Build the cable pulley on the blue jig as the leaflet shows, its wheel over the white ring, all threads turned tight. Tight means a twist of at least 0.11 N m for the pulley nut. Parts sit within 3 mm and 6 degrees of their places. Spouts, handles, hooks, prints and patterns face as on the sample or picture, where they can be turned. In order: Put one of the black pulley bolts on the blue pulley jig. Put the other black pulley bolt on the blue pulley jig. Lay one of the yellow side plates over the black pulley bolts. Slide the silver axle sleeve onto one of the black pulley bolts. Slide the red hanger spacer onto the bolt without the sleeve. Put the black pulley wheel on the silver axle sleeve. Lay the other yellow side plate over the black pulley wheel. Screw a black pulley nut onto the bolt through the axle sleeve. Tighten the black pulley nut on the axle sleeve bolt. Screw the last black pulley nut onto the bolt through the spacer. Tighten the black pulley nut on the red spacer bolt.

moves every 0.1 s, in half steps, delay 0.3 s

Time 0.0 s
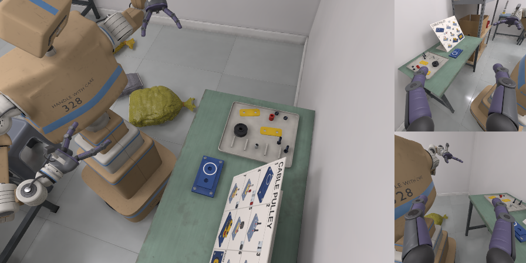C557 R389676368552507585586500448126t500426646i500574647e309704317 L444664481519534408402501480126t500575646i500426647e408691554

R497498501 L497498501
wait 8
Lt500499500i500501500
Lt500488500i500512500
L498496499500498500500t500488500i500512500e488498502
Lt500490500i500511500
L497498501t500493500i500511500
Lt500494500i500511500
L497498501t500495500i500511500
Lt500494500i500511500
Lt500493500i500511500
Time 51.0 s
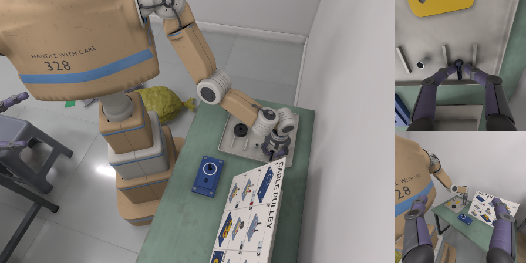C557 R379617342595507531531500405126t500426646i500574647e281640358 L549742376500600500595500468013t500515646i500485647e493663400

Lt500495500i500506500
Lt500499500i500502500
L499498502t500497498i500506497
Lt500493497i500511495
Lt500491496i500514494
hold
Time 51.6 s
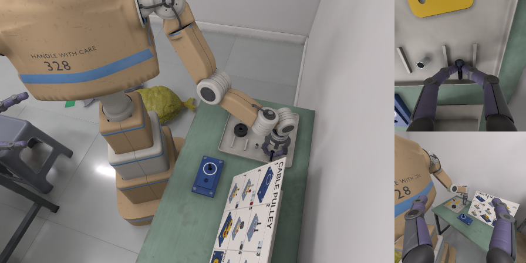C557 R379617342595507531531500405126t500426646i500574647e281640358 L549742376500600500595500467007t500511646i500488647e493663400

hold
hold
L499496502495500502500t500491496
L499494502490500503500
L500492504488506504500
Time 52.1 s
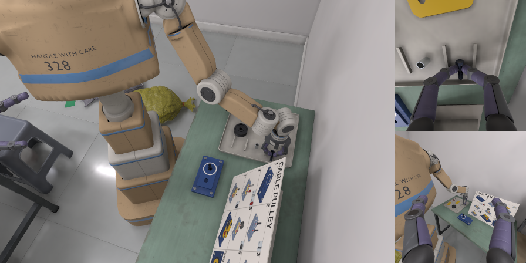C557 R379617342595507531531500405126t500426646i500574647e281640358 L549742376500600500595500467004t500511646i500490646e493663400

L500492506488512504500
L500492506490520504500
L499492504491526505500
L499492504494532504500
L499494504495536502500
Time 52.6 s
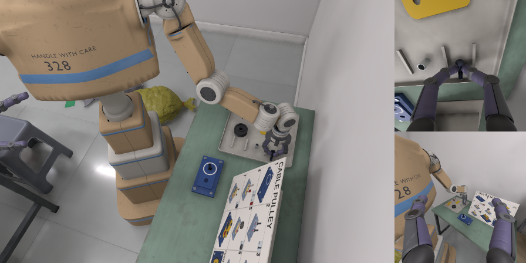C557 R379617342595507531531500405126t500426646i500574647e281640358 L549741376496599491592500460004t500511646i500490646e492664402

L499496504497538501500
L498496506499536502500
L500496506500536500500
L500498506498536499500
L498498506498536499500
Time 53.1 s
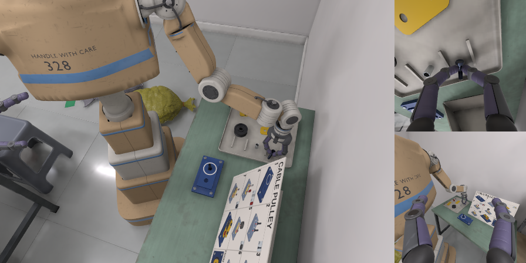C557 R379617342595507531531500405126t500426646i500574647e281640358 L549741377490599490575501433004t500511646i500490646e494664404

L499496504500536500500
L500496504500536500500
L500496504500536500500
L500496506500536500500
L500496506498536499500
